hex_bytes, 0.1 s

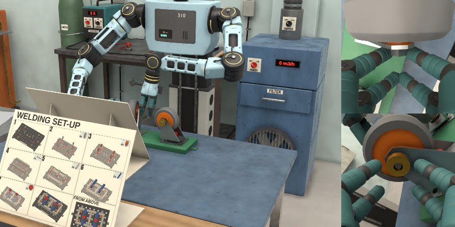R -196 601 1756, 100 6 -6, -9 77 -64, 36, tips 19 -26 131, 19 26 131, -19 26 131, -19 -26 131. L -96 589 1726, -17 99 3, 16 0 99, 13, tips 18 15 131, 19 -13 130, -19 -4 130, -19 7 130. Base. Camera 1495, 0 33 95, 100 -1 0

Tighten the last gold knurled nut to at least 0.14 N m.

800800800800800800AD9800800800800800800800800800800800800800800800800800800FFF800800800800800800800800800800800800800800800
